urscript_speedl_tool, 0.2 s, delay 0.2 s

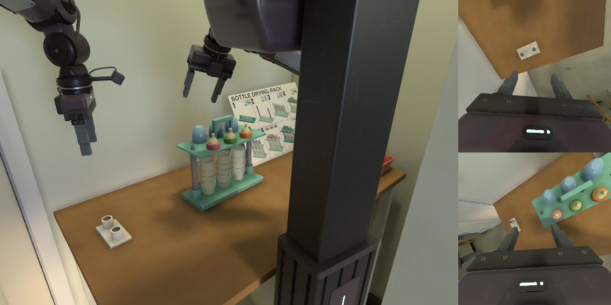R -79 191 797, -36 91 20, 90 28 32, 69. L -328 264 641, 0 100 0, 26 0 -97, 69. Base. Camera 556, -1 41 91, 100 1 0

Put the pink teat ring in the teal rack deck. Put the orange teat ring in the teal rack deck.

speedl(in_tool([0.001, -0.003, -0.004, 0.02, 0.01, 0.00]), a=5) # right
rq_move(94) # right
speedl(in_tool([0.000, 0.000, 0.000, 0.00, 0.00, 0.00]), a=5) # left
rq_move(94) # left
set_base([0.000, 0.000, 0.00])
